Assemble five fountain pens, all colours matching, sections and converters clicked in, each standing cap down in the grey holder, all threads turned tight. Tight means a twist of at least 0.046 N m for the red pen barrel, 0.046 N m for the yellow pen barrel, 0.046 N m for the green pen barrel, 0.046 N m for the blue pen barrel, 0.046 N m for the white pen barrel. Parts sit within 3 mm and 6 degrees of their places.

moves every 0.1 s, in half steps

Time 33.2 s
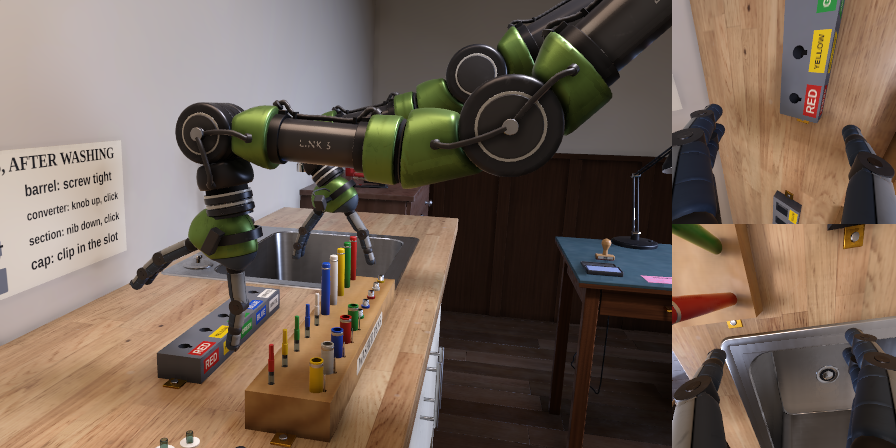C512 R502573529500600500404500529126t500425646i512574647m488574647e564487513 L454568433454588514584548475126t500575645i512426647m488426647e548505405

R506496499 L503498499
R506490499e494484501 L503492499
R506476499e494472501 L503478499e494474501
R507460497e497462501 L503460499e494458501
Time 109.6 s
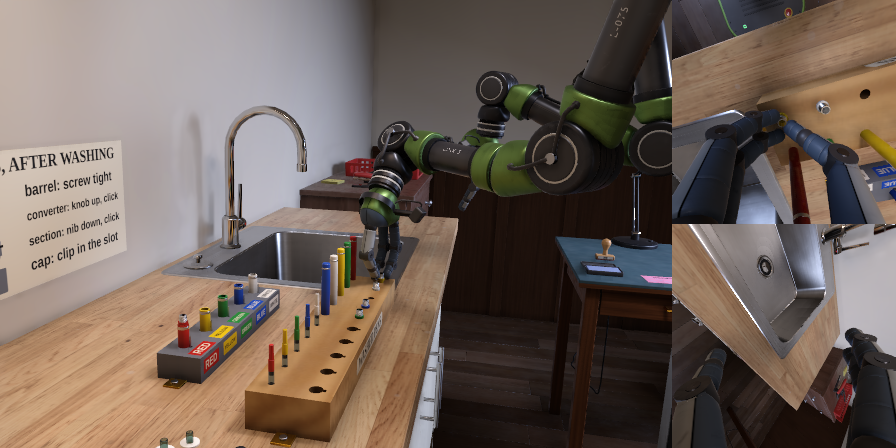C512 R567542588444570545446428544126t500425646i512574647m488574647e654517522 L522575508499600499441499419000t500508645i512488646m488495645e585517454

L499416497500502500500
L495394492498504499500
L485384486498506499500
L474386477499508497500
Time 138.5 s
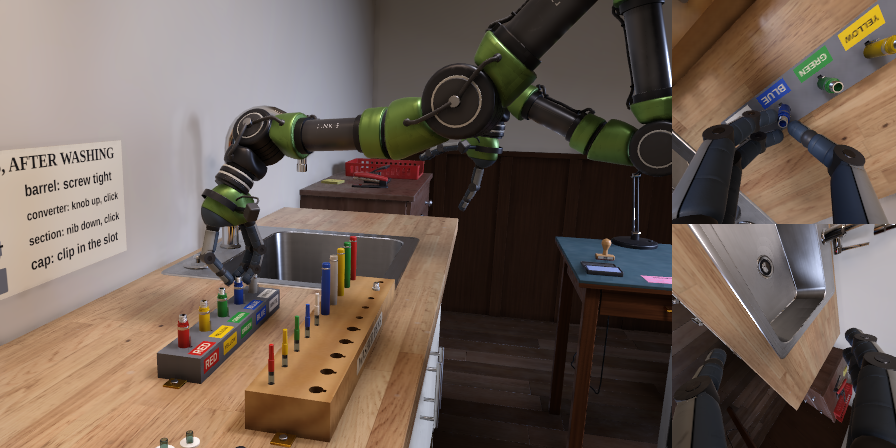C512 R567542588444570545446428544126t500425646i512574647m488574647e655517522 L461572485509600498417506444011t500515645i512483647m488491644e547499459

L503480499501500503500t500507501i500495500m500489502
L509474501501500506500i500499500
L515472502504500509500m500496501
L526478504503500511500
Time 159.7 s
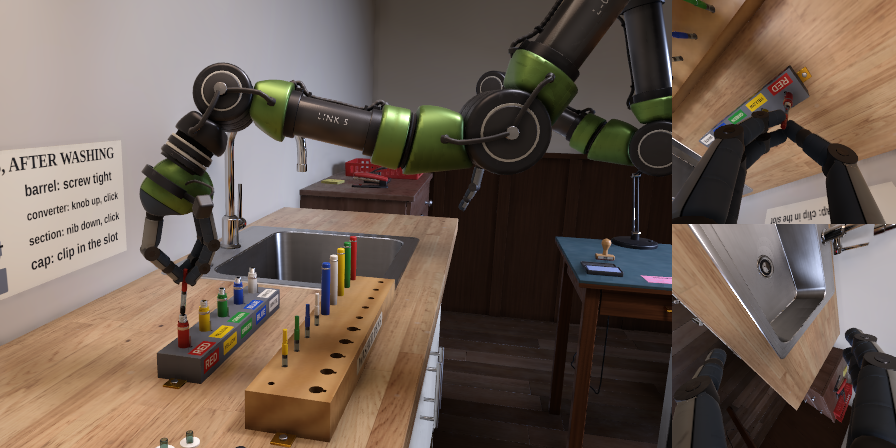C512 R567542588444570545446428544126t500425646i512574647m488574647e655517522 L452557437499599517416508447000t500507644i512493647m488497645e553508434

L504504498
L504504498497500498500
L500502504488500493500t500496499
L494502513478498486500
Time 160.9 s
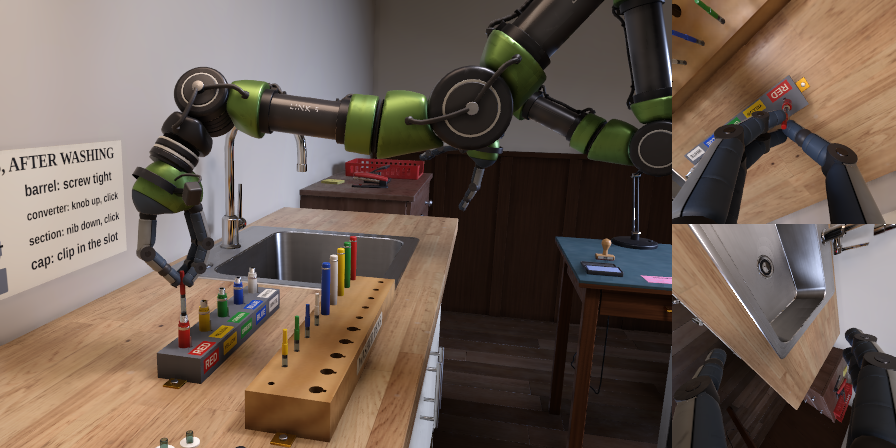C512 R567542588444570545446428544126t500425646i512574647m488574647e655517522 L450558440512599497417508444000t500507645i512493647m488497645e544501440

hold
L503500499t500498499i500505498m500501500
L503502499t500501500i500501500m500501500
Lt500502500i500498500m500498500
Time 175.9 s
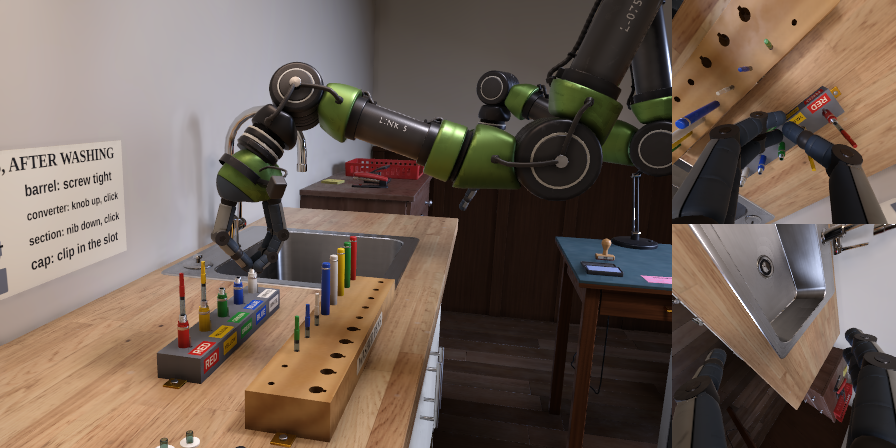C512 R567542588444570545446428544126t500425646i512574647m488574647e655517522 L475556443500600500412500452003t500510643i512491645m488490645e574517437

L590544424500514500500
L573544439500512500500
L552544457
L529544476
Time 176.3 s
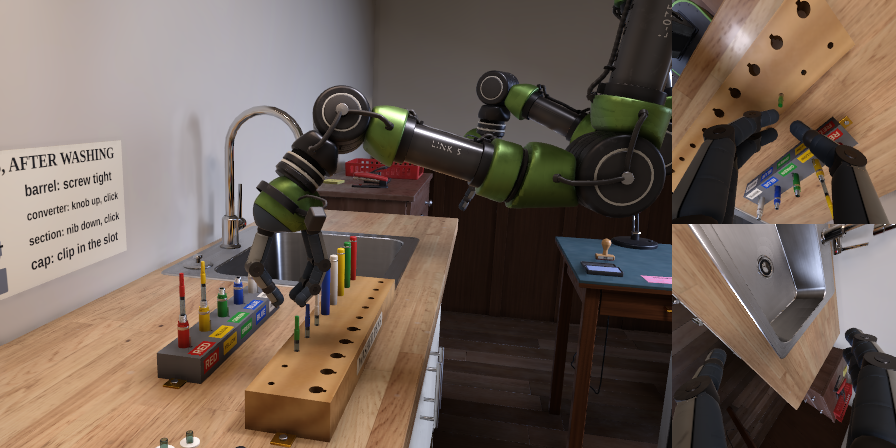C512 R567542588444570545446428544126t500425646i512574647m488574647e654517522 L488563433500600501409500459012t500515645i512486646m488486646e589520433

L514542490
L504534498
L503524499
hold
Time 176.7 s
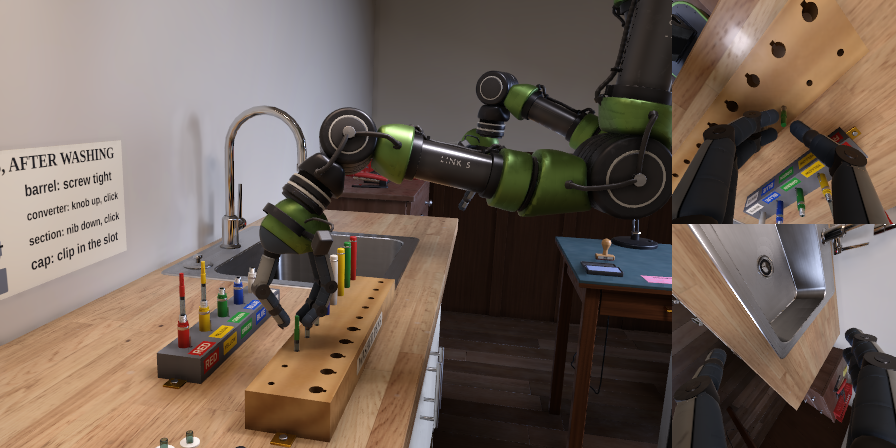C512 R567542588444570545446428544126t500425646i512574647m488574647e654517522 L489569431500600500409500459012t500515645i512486646m488486646e591520433

L503504499
hold
hold
hold
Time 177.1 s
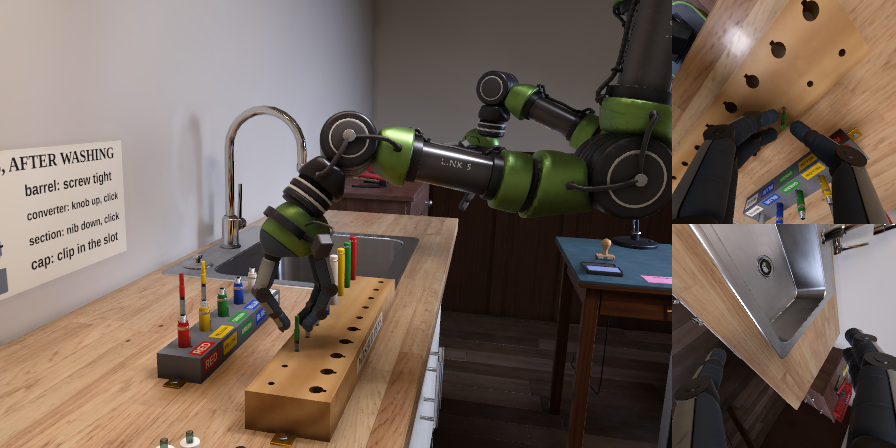C512 R567542588444570545446428544126t500425646i512574647m488574647e654517522 L489570431500600500409500459012t500515645i512486646m488486646e591520433

L503500499t500496500i500504500m500504500
L503502499
L503502499500502500500t500496500m500504500
L503500499t500496500i500504500m500504500
Lt500496500i500504500m500504500
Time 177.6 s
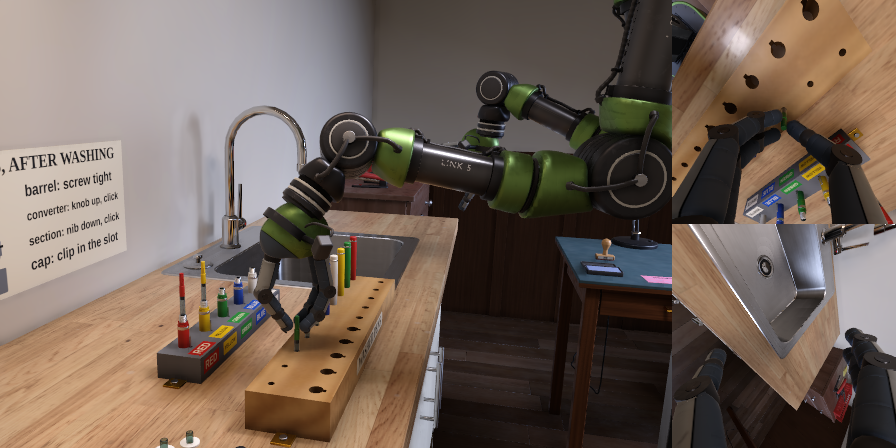C512 R567542588444570545446428544126t500425646i512574647m488574647e654517522 L489570431500600500408500460004t500511645i512490646m488490646e591520433

L503496499t500496500i500504500m500504500
L503490499t500496500i500504500m500505500
L502482501t500499500i500501500m500501500
L502468501t500496498i500503498m500502499
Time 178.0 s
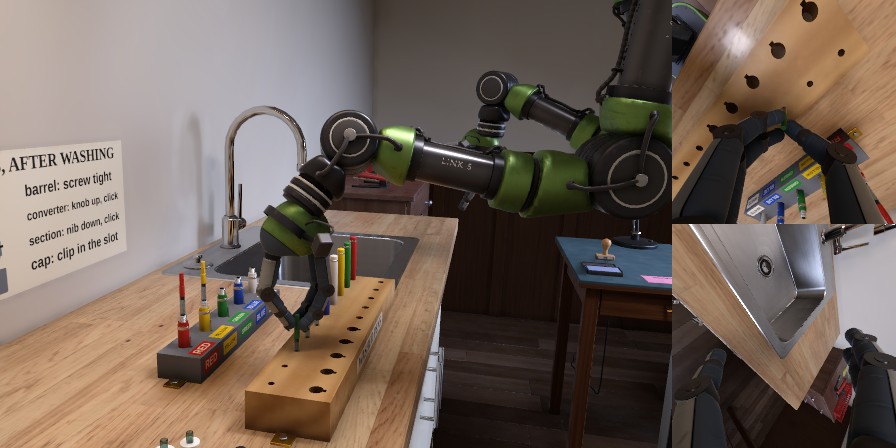C512 R567542588444570545446428544126t500425646i512574647m488574647e654517522 L490569431500600500408500460000t500508646i512492647m488495646e592520433

L498456503t500494497i500506497m500503498
L491452515502498501500t500493496m500504498
L480454532503496499500t500493497i500508497m500504498
L461456558507492500500
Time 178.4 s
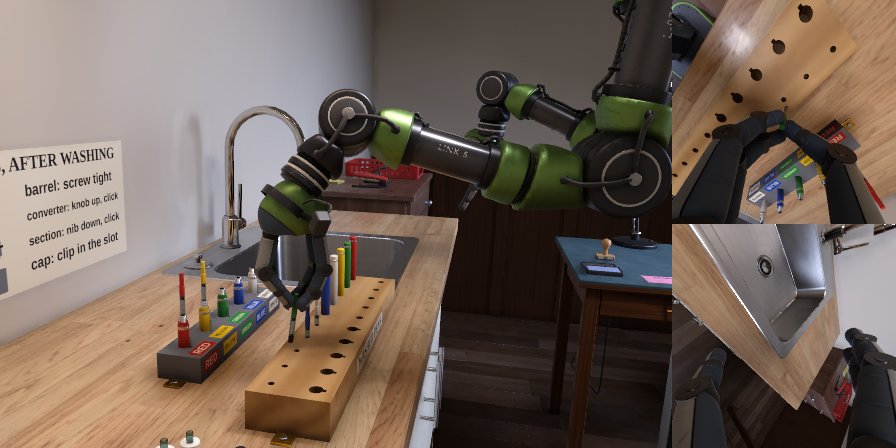C512 R567542588444570545446428544126t500425646i512574647m488574647e654517522 L488562433500600501409500459000t500506644i512492646m488496645e589520433

L446458579510490499500
L432462599514486500500t500495498
L426464607516486501500
L424468611516486501500
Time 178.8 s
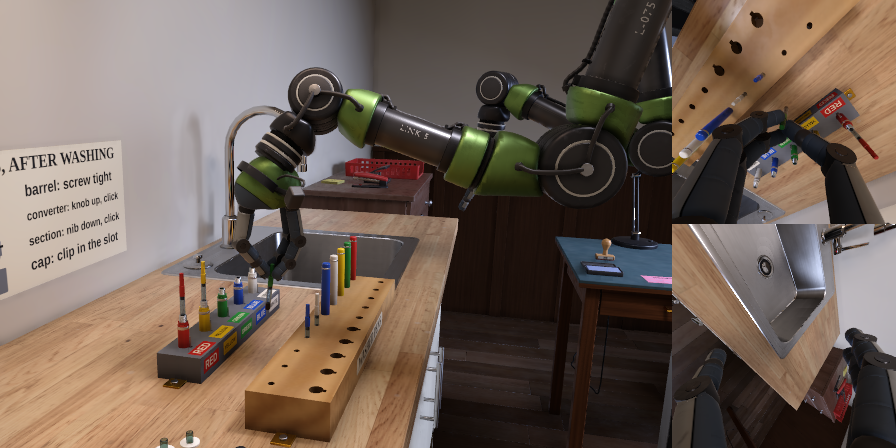C512 R567542588444570545446428544126t500425646i512574647m488574647e654517522 L478556448500600507412504453000t500506644i512492646m488497645e577518437

L429472607514486500500
L439480594513488498500
L451488575510492499500
L467496553
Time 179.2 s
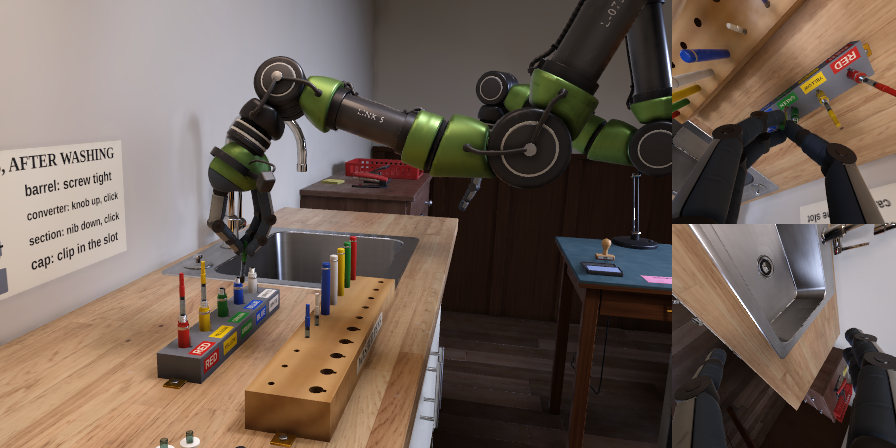C512 R567542588444570545446428544126t500425646i512574647m488574647e655517522 L467553464500599514415508448000t500506644i512492646m488497645e564512442

L480502532503496502500
L489502517502498501500
L496502507
hold
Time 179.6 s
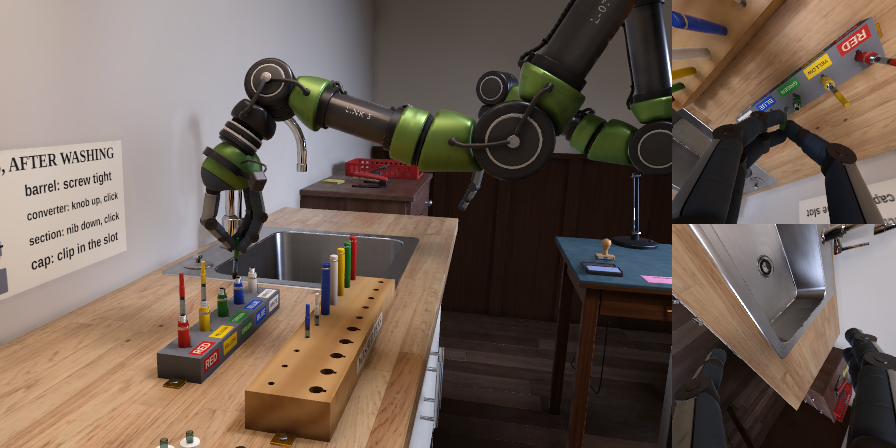C512 R567542588444570545446428544126t500425646i512574647m488574647e655517522 L464553468500599516416508447000t500506644i512492646m488497645e561511444

hold
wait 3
L497498498502500501500
L489500495503500502500
L481504493505500503500
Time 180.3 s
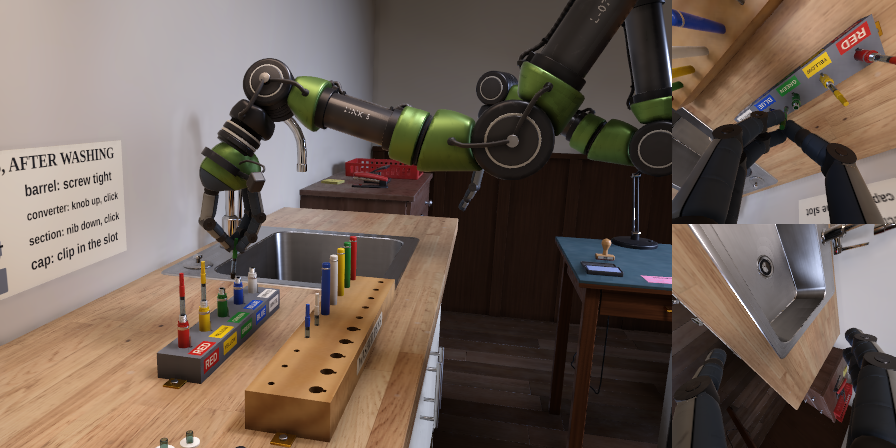C512 R567542588444570545446428544126t500425646i512574647m488574647e655517522 L463553468499599517416508447000t500506644i512492646m488497645e560511444

L479510492505500503500
L483514494
L489514495
L497512498502500501500
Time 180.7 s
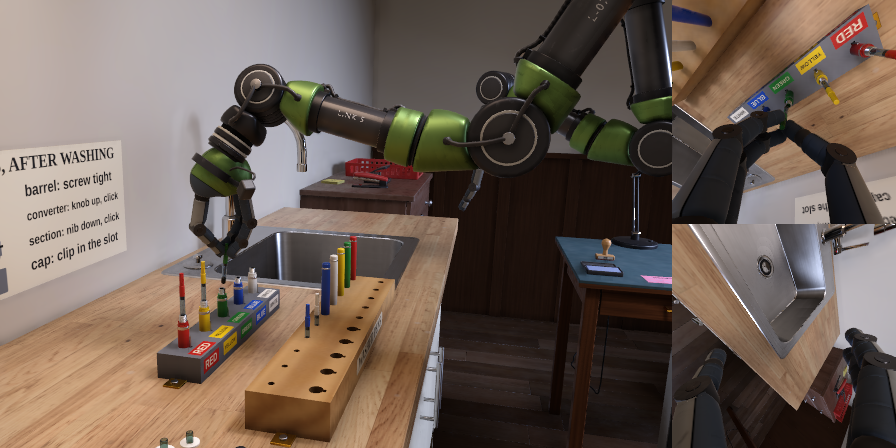C512 R567542588444570545446428544126t500425646i512574647m488574647e655517522 L460555467498598519416509447000t500506644i512492646m488497645e558510444

L501508498
L504508498i500509496
L504506498
L504504498
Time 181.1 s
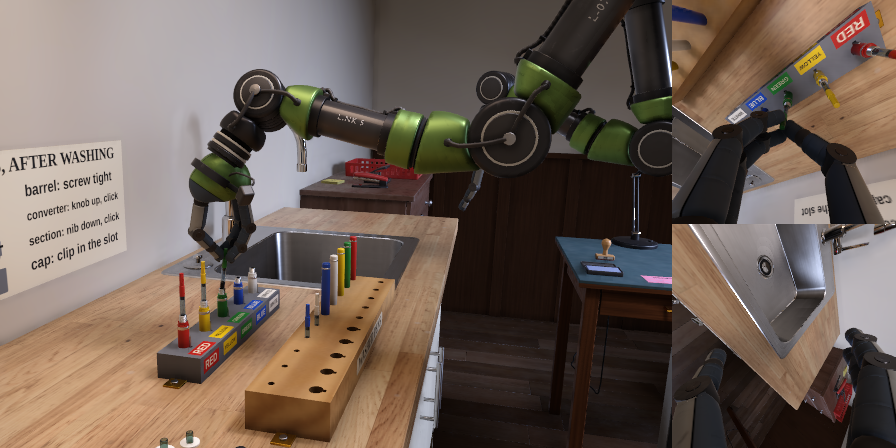C512 R567542588444570545446428544126t500425646i512574647m488574647e655517522 L459557467498598519416509447000t500506644i512492646m488497645e559510443

L501504498498500499500
L498502503490500494500
L493502512478498486500
L488502519471498482500
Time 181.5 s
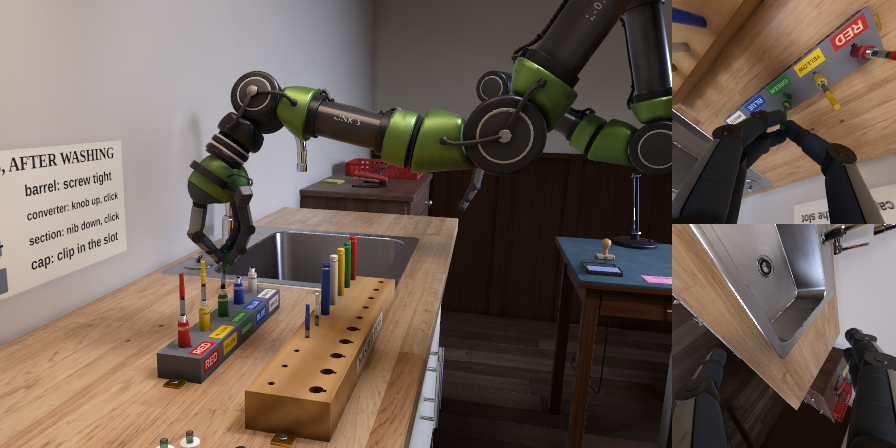C512 R567542588444570545446428544126t500425646i512574647m488574647e655517522 L459558467501599515416509447000t500506644i512493646m488497645e556508445

L489502521470498479500
L493502515479500485500
L497498508488500493500
L502498501
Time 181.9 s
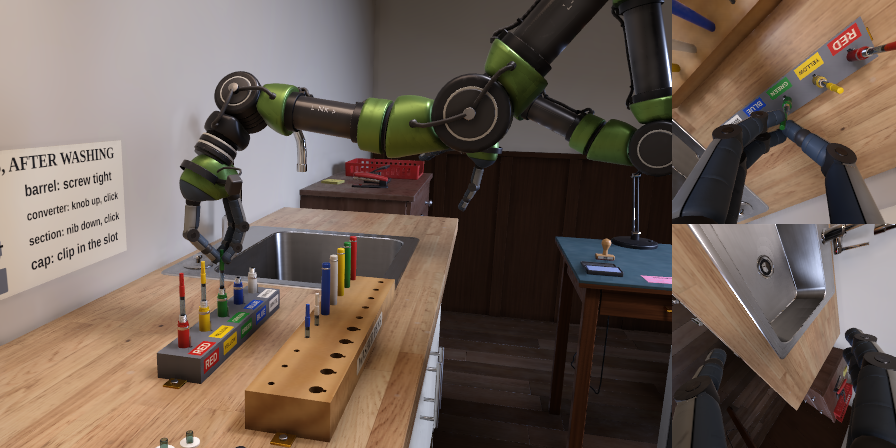C512 R567542589444570545446428544126t500425646i512574647m488574647e655517522 L457558470510599502417509445000t500506644i512493646m488497645e548502450

hold
hold
hold
L503502499t500498499i500505498m500501499
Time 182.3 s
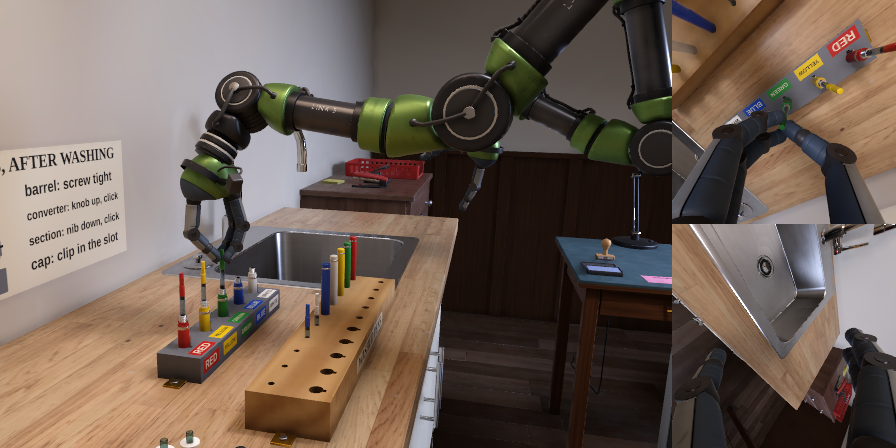C512 R567542588444570545446428544126t500425646i512574647m488574647e655517522 L458558470510600501417509445000t500506644i512493646m488497645e548502451

Lt500501500i500501500m500501500
Lt500502500i500498500m500498500
Lt500502500i500497500m500497500
L501496498t500503500i500496500m500495500
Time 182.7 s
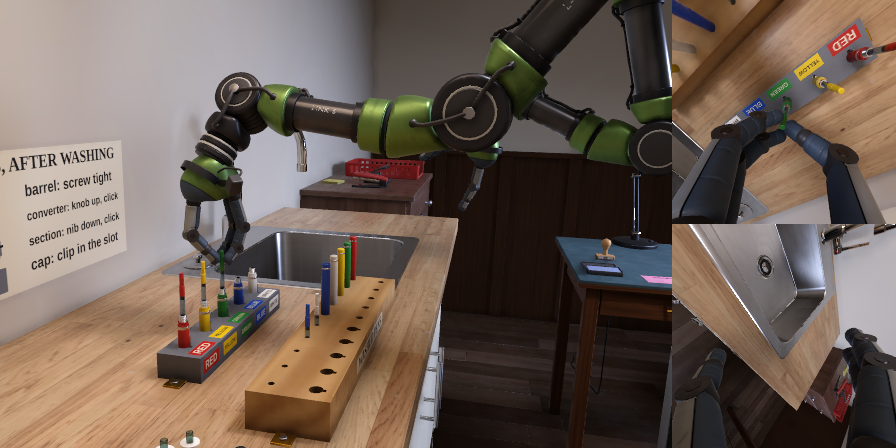C512 R567542588444570545446428544126t500425646i512574647m488574647e655517522 L458559470510600501417509445000t500508645i512491647m488496645e549502450

L501494498t500508500i500492500m500490501
L501484498t500514501i500487500m500484502
L504472500499500502500t500513501i500489500
L508464503499500506500m500490501
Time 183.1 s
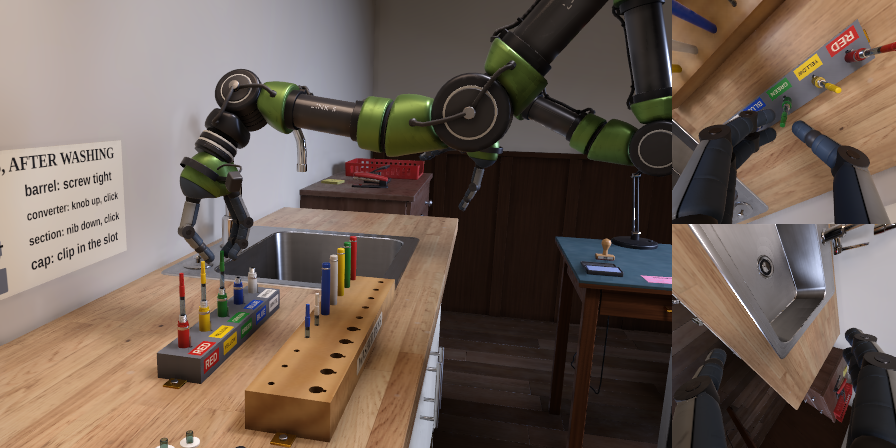C512 R567542588444570545446428544126t500425646i512574647m488574647e655517522 L457557470510600501417509445022t500520645i512480647m488482646e549502450

L517464506498500511500m500495500
L530474509499500513500
L537484513499500513500
L535494512499500509500
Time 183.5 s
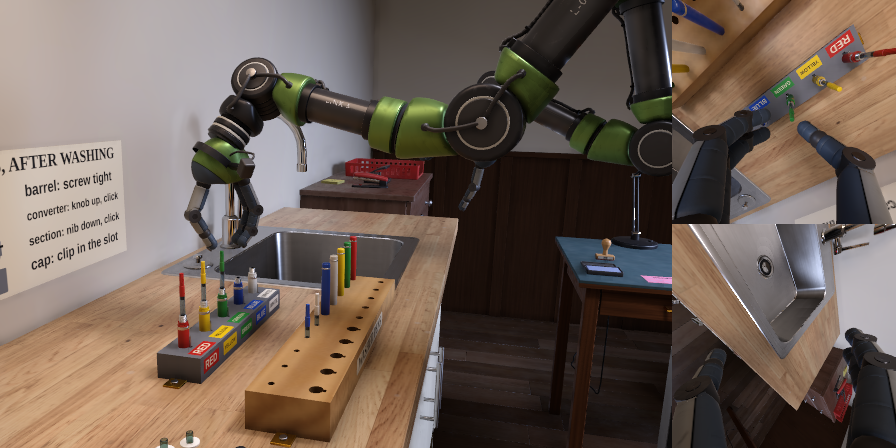C512 R567542588444570545446428544126t500425646i512574647m488574647e655517522 L461552471503600500417503445029t500524646i512477647m488478646e554506450

L525498509500500507500
L514502504
L506508501
L503510499
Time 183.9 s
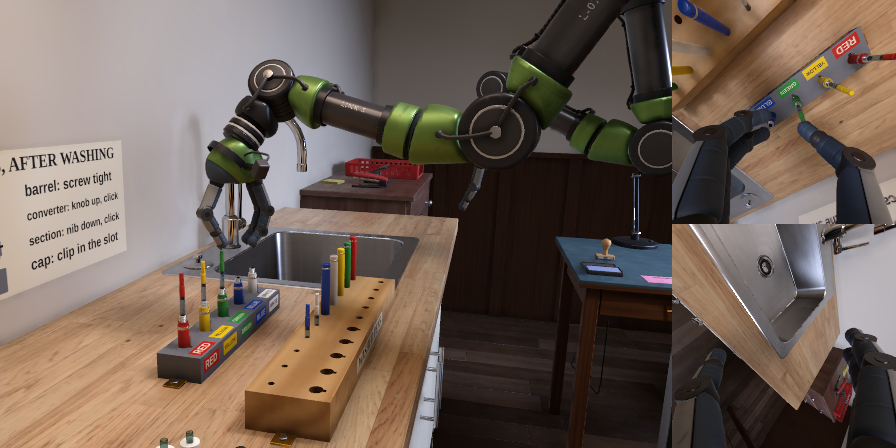C512 R567542588444570545446428544126t500425646i512574647m488574647e655517522 L464553472500600500417500445029t500524646i512477647m488477646e558508450

L501514498
L504516498
L505524496t500501500
L506528494t500502500
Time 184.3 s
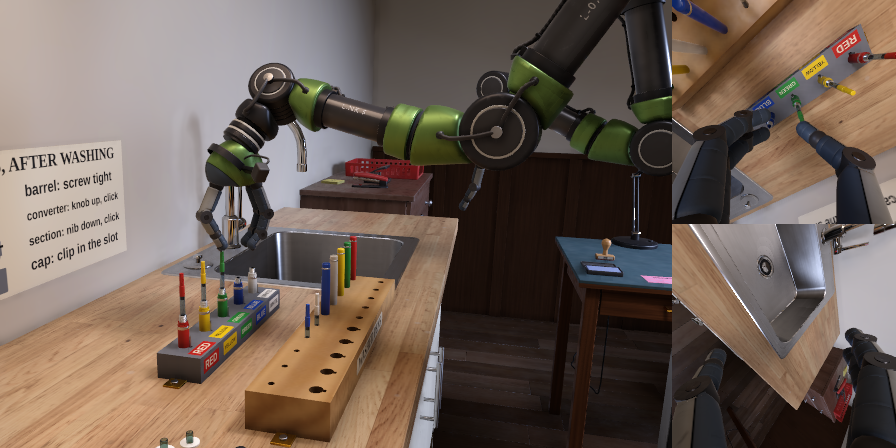C512 R567542588444570545446428544126t500425646i512574647m488574647e655517522 L463554472499600500417499445028t500522645i512477647m488477646e558508450

L506534494t500503501
L506534494t500504502
Lt500506503
L508532495
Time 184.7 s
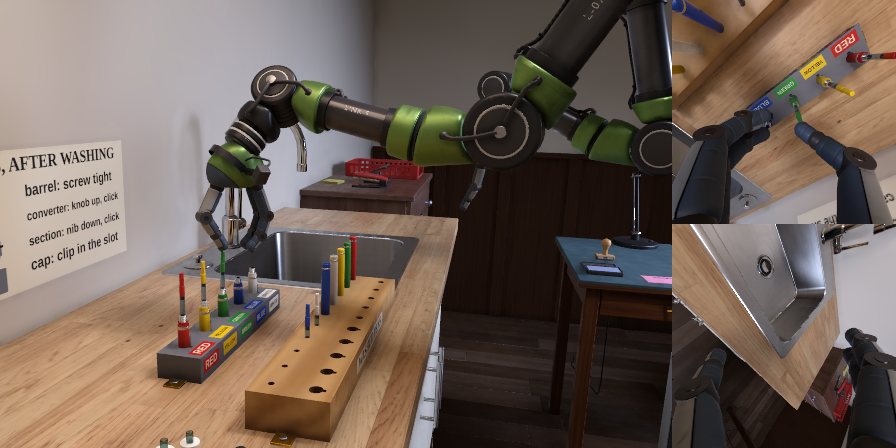C512 R567542588444570545446428544126t500425646i512574647m488574647e654517522 L463554472497600500417497445026t500520643i512477647m488477646e558508450

Lt500508504
hold
Lt500509504
Lt500509504
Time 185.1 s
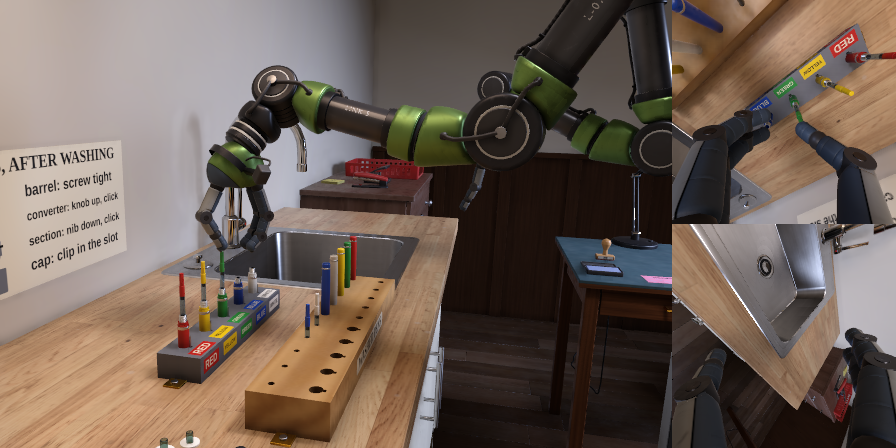C512 R567542588444570545446428544126t500425646i512574647m488574647e654517522 L463554472497600499417497445027t500522644i512477647m488477646e559509450

L508528495t500500502i500505500m500505500
L508522495t500499502
L508510495t500498501i500505500
L507494497t500499502i500505500m500505500
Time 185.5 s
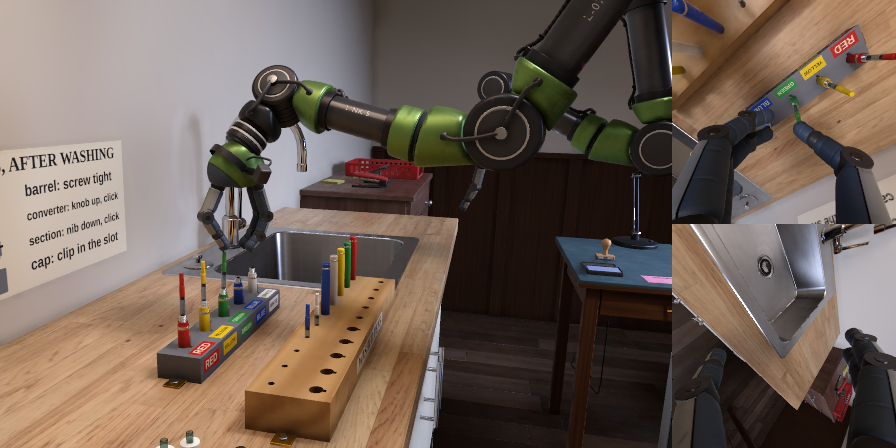C512 R567542588444570545446428544126t500425646i512574647m488574647e654517522 L464554472497600499417497445019t500518644i512481647m488482646e559509450

L511486490501502494500t500499502i500504500
L520484479
L539490460501506498500t500497499i500503499m500503499
L563502440501508498500t500487494i500511496m500511496
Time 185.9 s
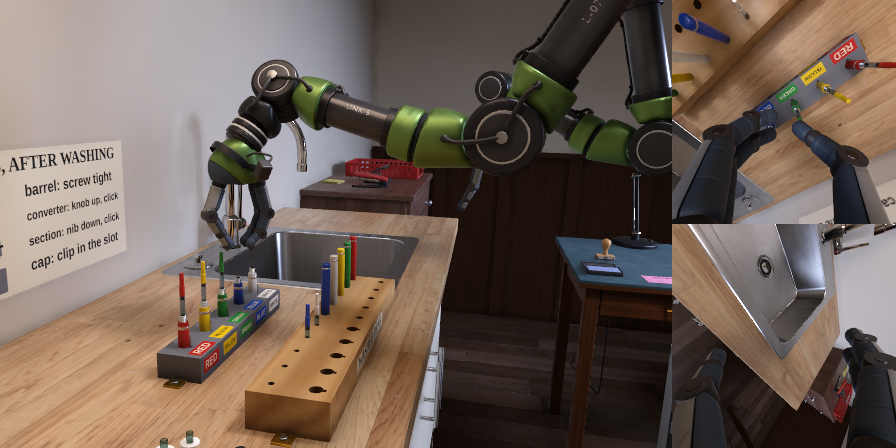C512 R566542588444570545446428544126t500425646i512574647m488574647e654517522 L466552469500600500416500446015t500517645i512485647m488485646e561510448

L581516423500512500500t500499500i500501500m500501500
L590528408500516500500t500494498i500505499m500504499
L594536405500518500500t500505503i500495502m500495502
L592542404500518500500
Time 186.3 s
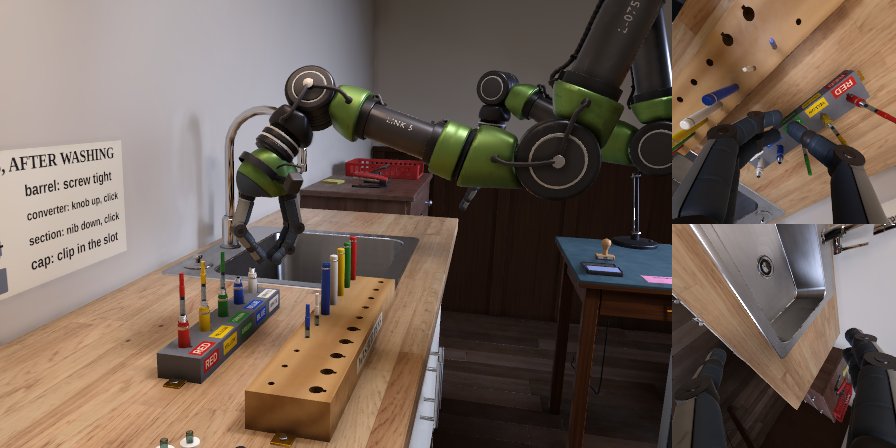C512 R567542588444570545446428544126t500425646i512574647m488574647e655517522 L479556456500600500412500453005t500511643i512490645m488489645e576517440

L582546417500514500500
L566546435500510500500
L545544457500506500500
L525544475
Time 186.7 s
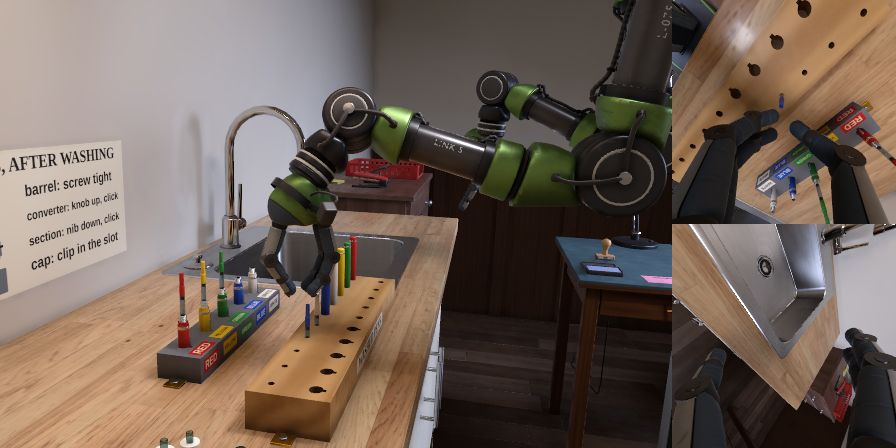C512 R567542588444570545446428544126t500425646i512574647m488574647e654517522 L491563444500600501409500459012t500515645i512486646m488486646e591520434

L512540489498502499500
L505532496
L503520499
hold
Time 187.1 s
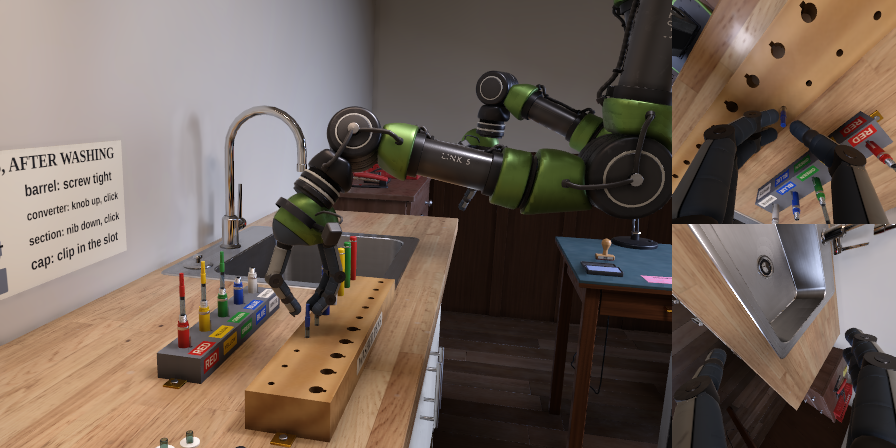C512 R567542588444570545446428544126t500425646i512574647m488574647e654517522 L492569443500600500408500460012t500515645i512486647m488486646e593521434

L503504499
hold
hold
hold
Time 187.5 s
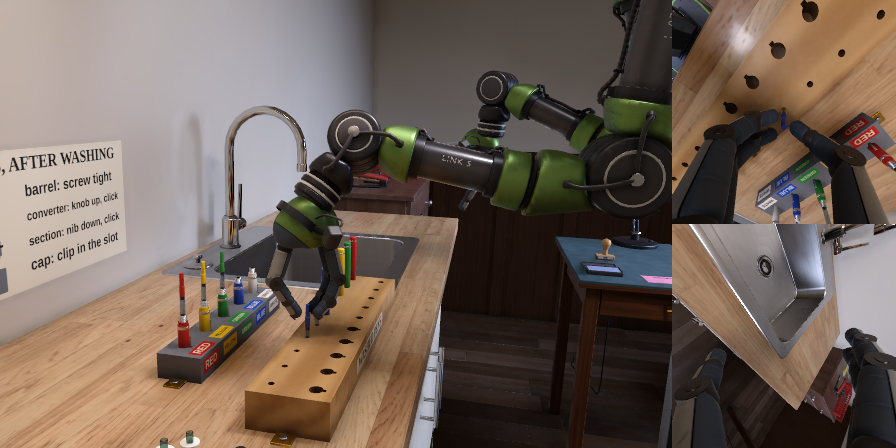C512 R567542588444570545446428544126t500425646i512574647m488574647e654517522 L492570443500600500408500460012t500515645i512486647m488486646e593521434

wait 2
Lt500495500i500505500m500504500
L502496501
L502498501i500505500m500504500
Lt500495500i500505500m500505500
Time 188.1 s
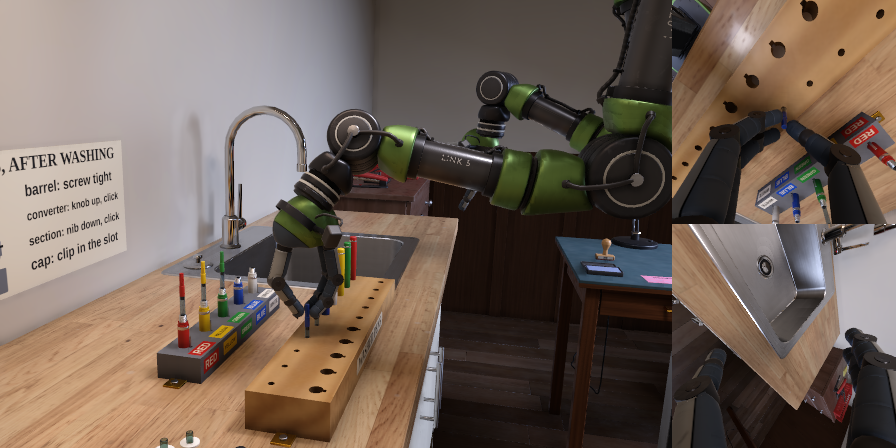C512 R567542588444570545446428544126t500425646i512574647m488574647e654517522 L492569443500600500408500460003t500510645i512491647m488490646e593521434

Lt500495500i500505500
Lt500495500i500505500m500505500
L501492498t500499500i500501500m500501500
L503482499t500497498i500504498m500502499
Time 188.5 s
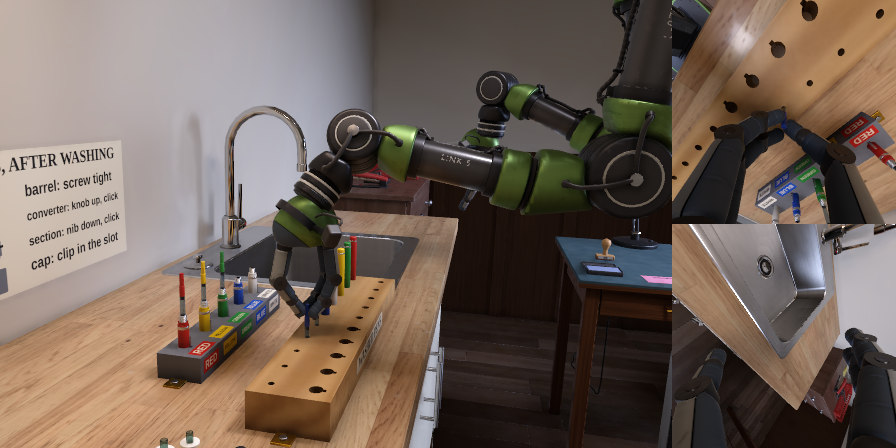C512 R567542588444570545446428544126t500425646i512574647m488574647e654517522 L492569443500600500408500460000t500508646i512492648m488494646e593521434

L501468498t500494496i500507496m500503498
L501458503502500501500t500492496i500508496m500504498
L491454518502498501500
L480454537504496500500i500508497m500503499
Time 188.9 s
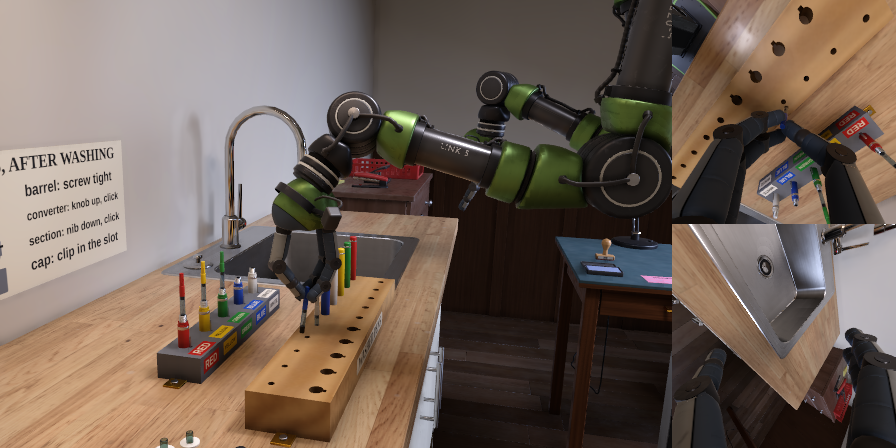C512 R567542588444570545446428544126t500425646i512574647m488574647e654517522 L491563444500600500409500459000t500506644i512493647m488496645e592521434

L463456564507494500500
L448458588512490500500
L436462606516488501500
L430466617519486500500
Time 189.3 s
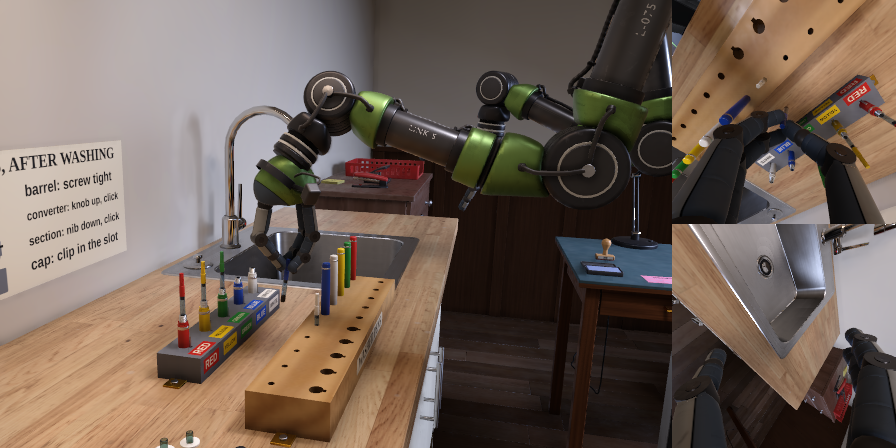C512 R567542588444570545446428544126t500425646i512574647m488574647e654517522 L483556458500600507411503454000t500506644i512492647m488496645e581519438

L429470618519486500500
L433474616516486501500
L442480601513488501500
L452488581509492501500
